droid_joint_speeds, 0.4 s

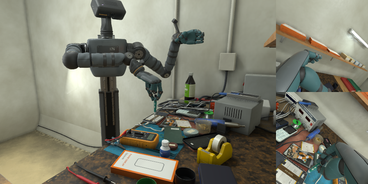R joints 81 1 -90 95 49 -59 52, 393 196 131, 7 10 -99, 63 77 13, 1, tips 14 38 124, 24 55 126, 6 54 125, -10 43 56, -22 42 51. L joints -28 48 87 132 88 -64 70, 322 386 412, 79 -56 -24, -61 -76 -23, 96, tips 15 12 123, 21 -106 124, 4 -106 125, -13 -107 122, -28 -104 102. Torso joints 688. Camera 1174 -46 342, -96 20 -22, 20 98 -1

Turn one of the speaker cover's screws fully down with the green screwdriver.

[0.02, 0.05, 0.06, -0.58, 1.60, 0.49, -2.38, 1.00, 0.000, 0.003, 0.000, -0.001, -0.003, 0.000, 0.001, -0.003, 0.000, 0.000, 0.000, 0.000, 0.000, 0.000, 0.000, 0.00, 0.00, 0.00, 0.00, 0.00, 0.00, 0.00, 0.00, 0.000, 0.000, 0.000, 0.000, 0.000, 0.000, 0.000, 0.000, 0.000, 0.000, 0.000, 0.000, 0.000, 0.000, 0.000, 0.001]
